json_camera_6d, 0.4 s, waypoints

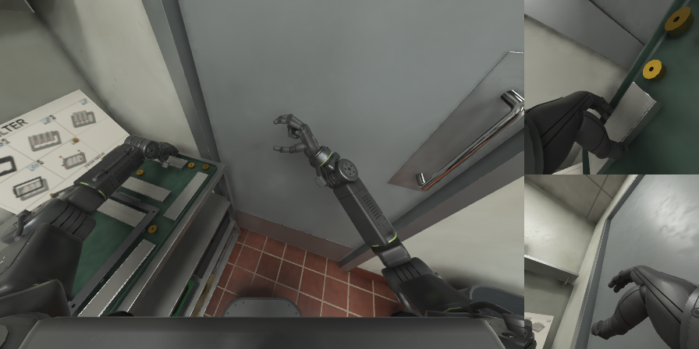R 43 -109 482, -94 -15 31, 0 -90 -43, 60, tips 13 3 105, 20 75 105, 6 76 105, -8 34 55, -18 33 50. L -403 -63 763, -32 51 80, -34 73 -60, 45, tips 13 -11 105, 20 -68 105, 6 -68 105, -8 -34 53, -18 -33 48. Base. Head 0 50. Camera 572, 0 -63 -77
{"right": {"position": [0.043, -0.109, 0.482], "rotation": [-0.343, 0.408, -0.846, 0.000, -0.901, -0.434], "gripper": 0.060, "thumb": [0.013, 0.003, 0.105], "index": [0.020, 0.075, 0.105], "middle": [0.006, 0.076, 0.105], "ring": [-0.008, 0.034, 0.055], "little": [-0.018, 0.033, 0.050]}, "left": {"position": [-0.403, -0.063, 0.763], "rotation": [0.884, 0.463, 0.064, -0.338, 0.728, -0.597], "gripper": 0.045, "thumb": [0.013, -0.011, 0.105], "index": [0.020, -0.068, 0.105], "middle": [0.006, -0.068, 0.105], "ring": [-0.008, -0.034, 0.053], "little": [-0.018, -0.033, 0.048]}, "base": [0.000, 0.000, 0.000], "head": [0.000, 0.880]}

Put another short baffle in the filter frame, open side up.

{"right": {"position": [0.043, -0.109, 0.482], "rotation": [-0.343, 0.408, -0.846, 0.001, -0.901, -0.435], "gripper": 0.060, "thumb": [0.013, 0.003, 0.105], "index": [0.020, 0.075, 0.105], "middle": [0.005, 0.075, 0.105], "ring": [-0.008, 0.034, 0.055], "little": [-0.018, 0.033, 0.049]}, "left": {"position": [-0.404, -0.071, 0.752], "rotation": [0.884, 0.462, 0.064, -0.338, 0.728, -0.597], "gripper": 0.030, "thumb": [0.014, -0.035, 0.100], "index": [0.019, -0.056, 0.103], "middle": [0.004, -0.056, 0.102], "ring": [-0.008, -0.034, 0.050], "little": [-0.017, -0.033, 0.046]}, "base": [0.000, 0.000, 0.000], "head": [0.001, 0.880]}
